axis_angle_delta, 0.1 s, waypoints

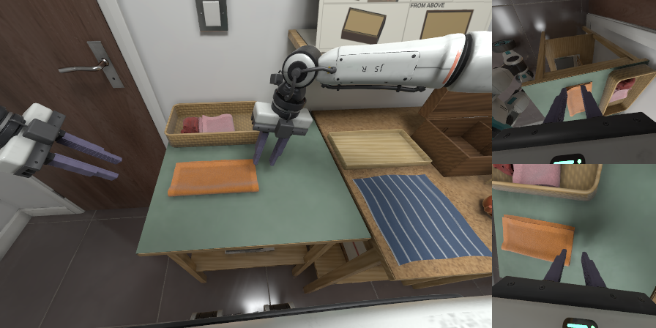R 492 -90 874, 0 20 -98, -1 -98 -20, 38. L 460 294 920, 17 -50 -85, 98 5 17, 35. Base. Head -5 50. Camera 146 -7 1274, 64 -6 -77, -9 -100 0

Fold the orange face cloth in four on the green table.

right position: 0.0 2.6 -3.8; rotation: -0.98 -0.05 -0.18 4.8; gripper: 4.4
left position: 0.0 0.0 0.0; rotation: 0.58 0.82 -0.01 0.5
head: 0.4 -0.2
